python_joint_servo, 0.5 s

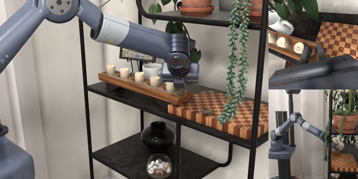R joints -64 58 52 48 54 -82, 245 673 76, -37 60 -71, 85 52 0, 26. Torso joints 406. Camera 945 -189 438, -70 64 -32, 68 73 -3
arm.servo_j([-1.109, 1.018, 0.901, 0.840, 0.935, -1.434])
arm.gripper.move(0.026)
torso.move(0.406)

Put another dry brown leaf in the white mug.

arm.servo_j([-1.190, 0.915, 1.071, 0.649, 0.627, -1.011])
